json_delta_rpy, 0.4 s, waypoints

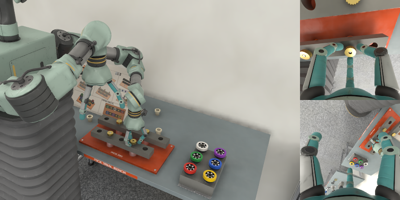R 383 15 445, 0 0 -100, 0 100 0, 142, tips 0 -82 147, 71 41 147, -71 41 147. L 379 287 94, 0 0 -100, 92 40 0, 39, tips 0 28 147, 24 -14 147, -24 -13 146. Base. Camera 880 -659 971, -35 78 -52, 89 45 6

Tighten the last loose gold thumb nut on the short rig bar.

{"right": {"rotation": {"roll": 0.0, "pitch": 0.1, "yaw": 0.0}}, "left": {"position": {"x": 0.0, "y": 0.3, "z": -0.2}, "rotation": {"roll": -0.1, "pitch": 0.1, "yaw": 63.2}, "grip": 0.20, "thumb": {"thumb_x": 0.0, "thumb_y": -5.2, "thumb_z": -0.1}, "index": {"index_x": -5.2, "index_y": 3.1, "index_z": -0.1}, "middle": {"middle_x": 4.0, "middle_y": 2.0, "middle_z": 0.0}}, "base": {"forward": 0.2, "left": 0.1, "turn_left": 0.0}}
